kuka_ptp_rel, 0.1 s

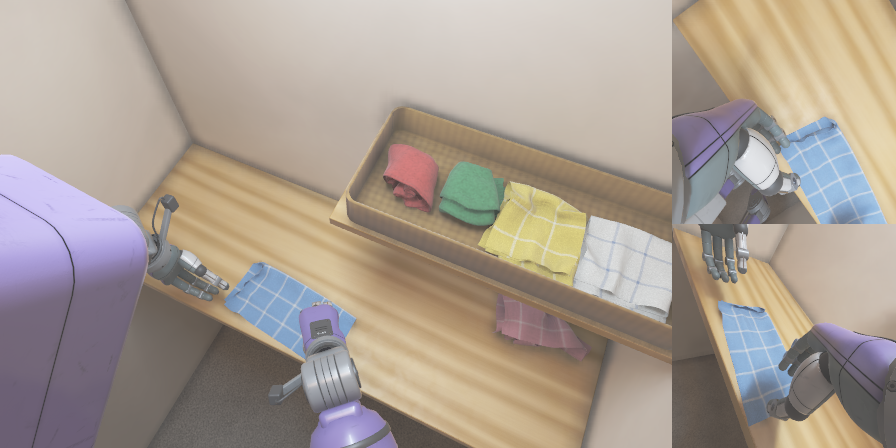R joints 21 23 -36 119 18 -69 7, 380 -29 867, 5 3 -100, 79 61 6, 42, tips 15 18 124, 21 75 125, 4 76 125, -13 76 122. L joints 24 45 -21 113 56 -85 121, 391 185 885, 8 -80 -60, -9 -61 79, 37, tips 15 -21 124, 21 -73 125, 4 -73 125, -13 -73 122. Torso joints 505. Base. Camera 183 -213 1748, 42 26 -87, 44 -90 -5

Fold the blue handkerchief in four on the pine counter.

R: PTP_REL {A1 1.51, A2 0.89, A3 -0.58, A4 -0.90, A5 3.33, A6 0.63, A7 -2.81}
R: GRIP(43.2)
L: PTP_REL {A1 0.65, A2 0.25, A3 -0.63, A4 -0.72, A5 0.84, A6 0.79, A7 -4.38}
L: GRIP(37.1)
